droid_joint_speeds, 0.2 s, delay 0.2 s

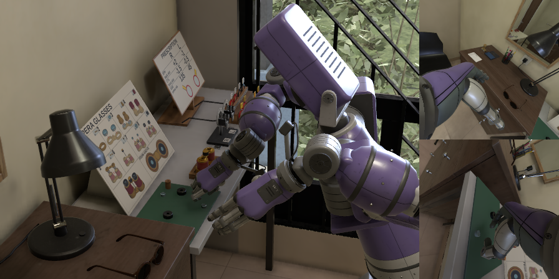R joints 110 63 -108 138 20 -62 37, 453 -171 41, 40 -34 -85, 65 76 0, 15, tips 17 25 106, 17 67 107, 6 43 74, -10 40 66. L joints 102 138 -37 133 123 -62 80, 296 363 382, 48 -57 -67, -62 -76 20, 96, tips 15 12 123, 21 -106 124, 4 -106 125, -13 -107 122. Torso joints 411. Base. Camera 162 1536 1169, 14 -87 -48, -99 -14 -2

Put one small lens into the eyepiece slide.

[-0.01, 0.00, 0.00, 0.00, -0.01, 0.00, 0.01, 0.85, 0.000, 0.000, 0.000, 0.001, 0.007, 0.002, 0.000, 0.000, 0.000, 0.000, 0.000, 0.000, 0.00, 0.00, 0.00, 0.00, 0.00, 0.00, 0.00, 0.00, 0.000, 0.000, 0.000, 0.000, 0.000, 0.000, 0.000, 0.000, 0.000, 0.000, 0.000, 0.000, 0.000, 0.000, 0.000, 0.00]
